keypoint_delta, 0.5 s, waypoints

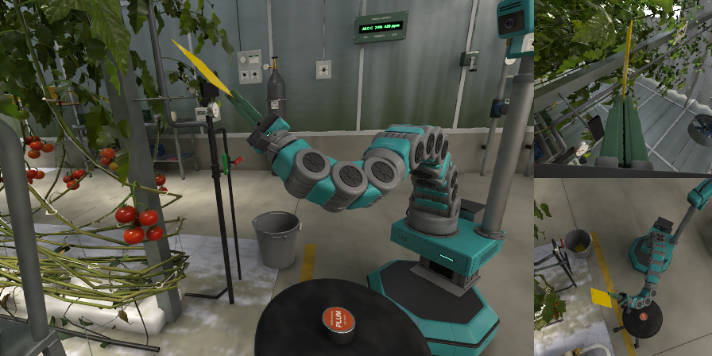R -72 10 601, -59 -64 49, 72 -69 -2, 0. Camera 1010, -2 32 95, 100 6 0

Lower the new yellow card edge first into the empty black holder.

R417441680574434478582448475
